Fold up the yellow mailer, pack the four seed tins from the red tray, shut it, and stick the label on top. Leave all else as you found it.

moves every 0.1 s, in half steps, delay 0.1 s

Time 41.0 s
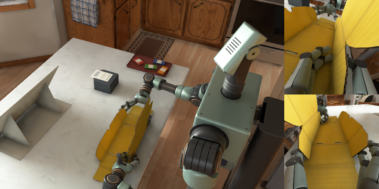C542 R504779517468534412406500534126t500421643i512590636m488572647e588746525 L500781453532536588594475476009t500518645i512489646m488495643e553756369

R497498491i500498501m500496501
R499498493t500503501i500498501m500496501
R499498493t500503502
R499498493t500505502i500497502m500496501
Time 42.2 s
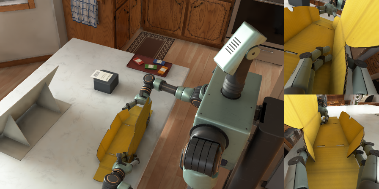C542 R504779514468534412406500534118t500433648i512576644m488560649e589747524 L500781453532536588594475476008t500518645i512489646m488495643e553756369

Ri500492504m500488500
R501500499t500508499
R501500499t500502499i500499501m500497500 Lt500497499
R501500499t500499498i500502500m500500499
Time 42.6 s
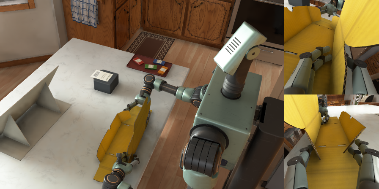C542 R505779514468534412406500534101t500442649i512568648m488551649e590747523 L500781453532536588594475476008t500517645i512489646m488495643e553756369

R501500499t500500498i500501500m500499499
Rt500502499m500498499
Ri500498500m500496499
Rt500504500i500497500m500495500
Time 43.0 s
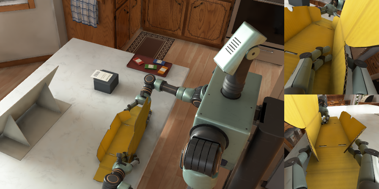C542 R505779513468534412406500534104t500440646i512569648m488552648e591748523 L500781453532536588594475476008t500518645i512489646m488495643e553756369

Rt500504500
Rt500504500i500497500m500496500
Rt500504500m500496500
R501498501t500504500i500497501
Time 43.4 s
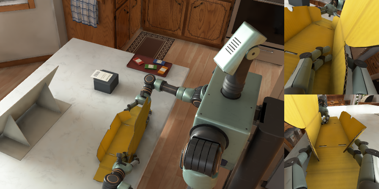C542 R505779513468534412406500534100t500441646i512567648m488550647e591748523 L500781453532536588594475476008t500518645i512489646m488495643e553756369

R503498506t500505500i500497501m500496500
R503500506i500496501
Rm500496500
Rt500504500i500496500
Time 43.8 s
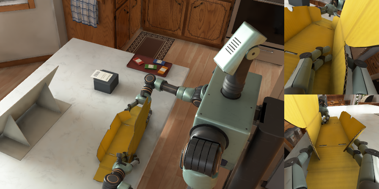C542 R506779514468534412406500534096t500444646i512565648m488548647e591747524 L500781453532536588594475476008t500518645i512489646m488495643e553756369

R500500497m500496500
R499500496t500504500
R497500494t500504500i500496500m500496500
R497498494t500504500
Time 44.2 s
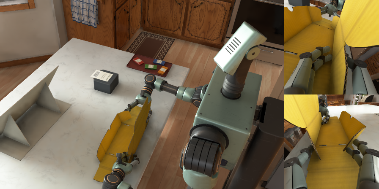C542 R506779514468534412406500534092t500446645i512563648m488546647e591747524 L500781453532536588594475476008t500518645i512489646m488495643e553756369

R497498494t500504500i500496500m500497500
R499500493t500505500m500497500
R497500491i500496501m500497500
Rt500504501i500496501m500497500
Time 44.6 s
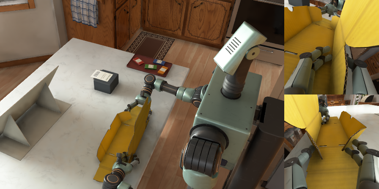C542 R506779513468534412406500534086t500449645i512561648m488543647e591748523 L500781453532536588594475476008t500518645i512489646m488495643e553756369

Rt500504501i500495501m500497500
Ri500495500
Rt500503500
Rt500503499i500495500m500498499
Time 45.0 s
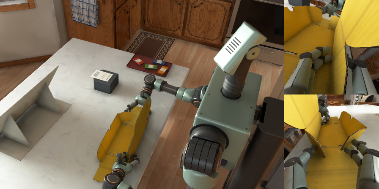C542 R505779513468534412406500534082t500451646i512559648m488541647e591748523 L500781453532536588594475476008t500518645i512489646m488495643e553756369

Rt500504499m500498499
Rt500504500m500497500
Rt500505500i500495500
Ri500497500
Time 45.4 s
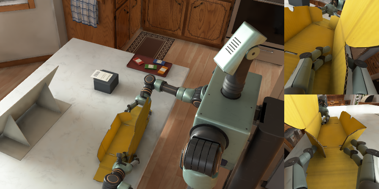C542 R505779513468534412406500534078t500453645i512557648m488539646e591748523 L500781453532536588594475476008t500518645i512489646m488495643e553756369

Rt500505500i500497500m500497500
R494498494t500505500i500497500
R487494490t500505500
R483494483t500506500i500495500m500496500
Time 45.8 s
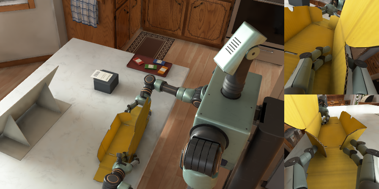C542 R505779512468534412406500534074t500455645i512556647m488537647e591748523 L500781453532536588594475476008t500518645i512489646m488495643e553756369

R485496476t500505500i500495500m500496500
R486498469t500506500i500494500m500495499
R488500462t500507500i500493500m500494499
R489500457t500508499i500492500m500494499
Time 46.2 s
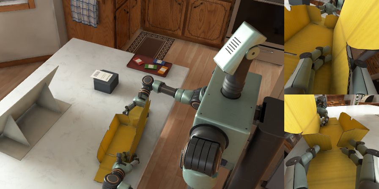C542 R502778508468534412406500534066t500460645i512553647m488533647e589749520 L500781453532536588594475476009t500518645i512489646m488495643e553756369

R490500456t500508499i500491500m500494499
R493498459t500508499i500491500
R496500470t500508499i500491500m500496500 Lt500495498m500494502
R504500501t500507499i500491499m500497500
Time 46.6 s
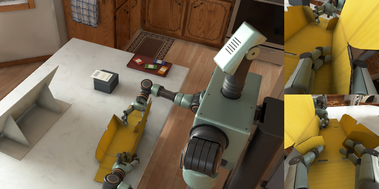C542 R500778500468534412406500534047t500471644i512543647m488527645e589751514 L500781453532536588594476476010t500519646i512489646m488495644e553756369

R517500540t500505499i500491499m500497500
R526500569t500501500m500499500
R528500582t500497501i500498500m500502500 Lt500494498i500501499
R521500564t500494502m500505501 Lm500495502
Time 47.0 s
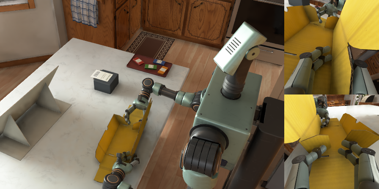C542 R503778506468534412406500534033t500478643i512532646m488524645e590750519 L500781453532536588594476476010t500519645i512489646m488495643e553756369

R510500530t500489502i500501501m500509501
Lt500493498i500501500m500496502
Lt500492498i500501500
hold
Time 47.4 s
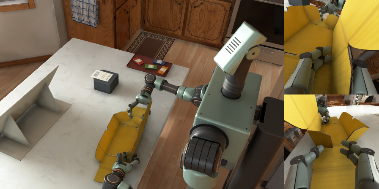C542 R506778514468534412406500534046t500469645i512533646m488531646e591747524 L500781453532536588594476476009t500519645i512490645m488495643e553756369

L500500500500500500500
hold
Lt500493498i500502500m500498501
hold
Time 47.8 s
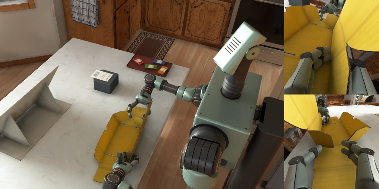C542 R506778515468534412406500534049t500466645i512533647m488533646e591747524 L499781454531536588594476476007t500516645i512491645m488492644e553756369

hold
R504498496 L504510496500500497500t500495498
R504498496 L506518494500502494500t500497499i500499501m500499501
R503498497 L506520494t500498499i500498501m500498501
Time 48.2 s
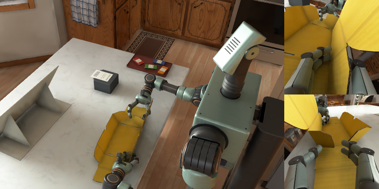C542 R506778514468534412406500534049t500466645i512533647m488533646e592747524 L499781454531536588594476476006t500515645i512493645m488492645e553756369

R500498497 Li500497501
Lt500499499
Lm500496502
hold
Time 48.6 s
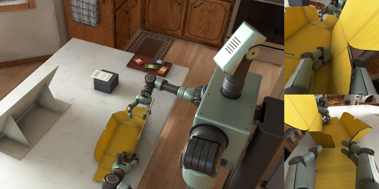C542 R506778514468534412406500534049t500466645i512533647m488533646e592747524 L499781454532535588594476475008t500517646i512490646m488492644e552756369

Li500499500
R501498499
hold
R500498497
R500498497
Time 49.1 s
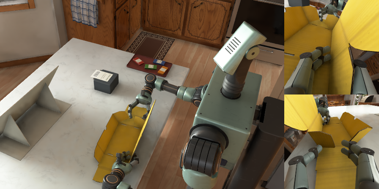C542 R506778514468534412406500534049t500466645i512533647m488533646e592748524 L499781454532535588594476475010t500517646i512489646m488492644e552756369

hold
hold
R500500520500494500500
R497500537500488500500
R480502534500490500500
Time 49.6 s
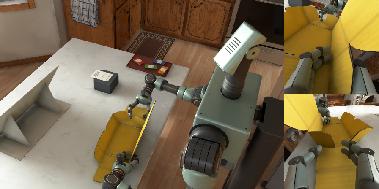C542 R506778515469534411405500533049t500466645i512533647m488533646e591747525 L499781454532535588594476475010t500517646i512489646m488492644e552756369

R466504517
R473502504
R490500499 Lm500496502
Lt500496499i500501500
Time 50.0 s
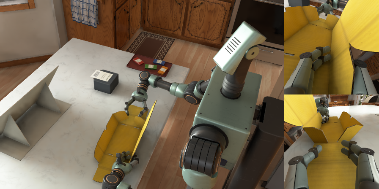C542 R502778520473534410404500528049t500466645i512533647m488533646e580743527 L499781454532535588594476475010t500518646i512489646m488493644e553756369

Lm500497502
Rt500495500i500504500m500505500
Rt500487500i500513500m500513500
Rt500479500i500521500m500521500
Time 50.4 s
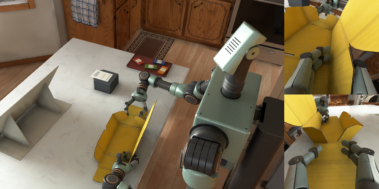C542 R502779520473534410404500528051t500466645i512533647m488533646e581743527 L499781454532535588594476475009t500518646i512490646m488492644e553756369

Rt500473500i500526500m500525500
Rt500472500i500525500m500527500
Rt500475499i500524498m500528497
Rt500476493i500528491m500528491
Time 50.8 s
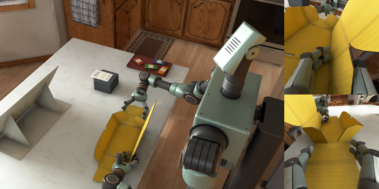C542 R502779520473534410404500528104t500438646i512559647m488559647e581743527 L499781454532535588594476475009t500518646i512490646m488492645e552756369

Rt500476487i500530485m500528486
Rt500474481i500529483m500526484
Rt500481485
Rt500488490i500510493 Lt500497499i500499500m500496502
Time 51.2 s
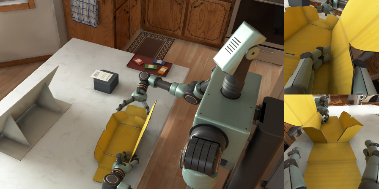C542 R502779520473534410404500528126t500409635i512593636m488592635e581743527 L499781454532535588594476475009t500518646i512490646m488492645e552756369

Rt500496496
R493498484
R479500456 Lt500498499
R471502431
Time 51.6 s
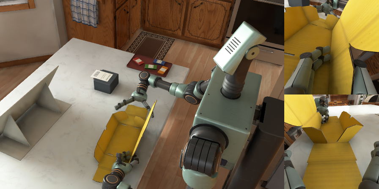C542 R500778518473534410404500528126t500398626i512602629m488602629e580744525 L499781454532535588594476475010t500518646i512489646m488492645e552756369

R472502421
R478500429
R486498449 Lt500497499
R493498470
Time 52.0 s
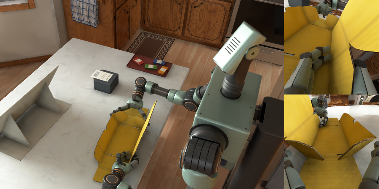C542 R495779504473534410404500528126t500398626i512602629m488602629e579747517 L499781454532535588594476475010t500518646i512489646m488492645e553756369

hold
hold
Ri500498502
Ri500497502
Rt500508506i500498501m500491505
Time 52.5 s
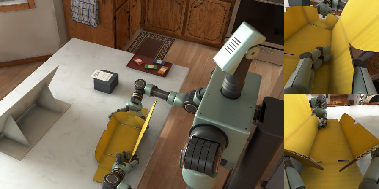C542 R494779501473534410404500529126t500398626i512604627m488602629e579748515 L499781454532535588594476475010t500518646i512489646m488492645e552756369

Rt500512510m500487508
Rt500512510m500487509
Rt500498498m500488508
Rm500487508
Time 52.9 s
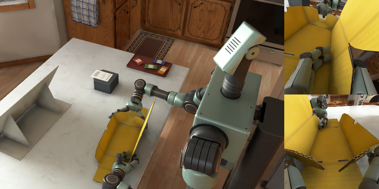C542 R495779501473534410404500529126t500405632i512600630m488591636e579748515 L499781454532535588594476475010t500518646i512489646m488492645e552756369

Rm500486509
Rt500501500i500499500m500498501
Rt500506505i500497503m500498501
hold
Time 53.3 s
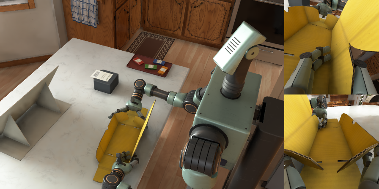C542 R494779501473534410404500529126t500401628i512599631m488582642e579748515 L499781454532535588594476475010t500518646i512489646m488493644e553756369

R503498497t500505504i500497502m500497501
R503496497m500496502
R503494497503500500500t500502502i500498501m500496502
R504494499m500496502
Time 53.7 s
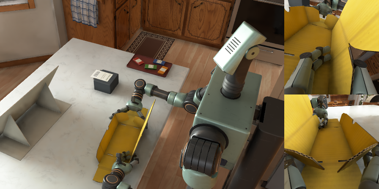C542 R495779501473534410404500528126t500405631i512596633m488582642e579748515 L499781454532535588594476475010t500518646i512489646m488492645e552756369

R504494499503500500500i500499501m500496502
R504494499t500502502i500498501m500495502
R504494499501500499500
R506494500501500499500t500502501m500495502
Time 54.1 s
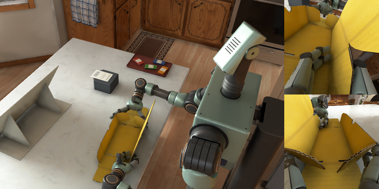C542 R496778501474536410404500528126t500406632i512595634m488581642e580749515 L499781454532535588594476475010t500518646i512489646m488493644e552756369

R506494500503500500500t500503502i500499501
R504494501503500500500i500499501m500496503
Ri500498501m500495503
Rt500502501i500498501m500494503
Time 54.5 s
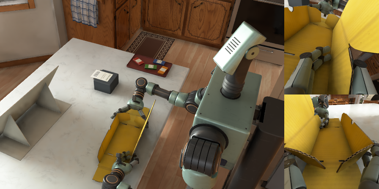C542 R497777501474537411404500528126t500408634i512593635m488579643e581749515 L499781454532534588594476475010t500518646i512489646m488493644e552756369

Rt500503502i500497502m500492503
Rt500504502i500497502m500492503
Rt500505503i500495502m500491503
R501500499t500508505i500492503m500489504
